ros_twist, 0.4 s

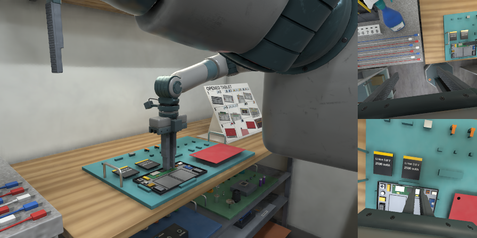R 503 -66 33, 0 0 -100, -3 -100 0, 14. L 439 366 350, 0 0 -100, 0 -100 0, 128. Base. Camera -35 497 345, 65 -74 -20, -75 -66 0

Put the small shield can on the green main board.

right_twist: {linear: {x: 0.000, y: 0.000, z: 0.000}, angular: {x: 0.00, y: 0.00, z: 0.00}}
right_gripper: {position: 0.017}
left_twist: {linear: {x: 0.000, y: 0.000, z: 0.000}, angular: {x: 0.00, y: 0.00, z: 0.00}}
left_gripper: {position: 0.128}
cmd_vel: {linear: {x: 0.000, y: 0.000}, angular: {z: 0.000}}
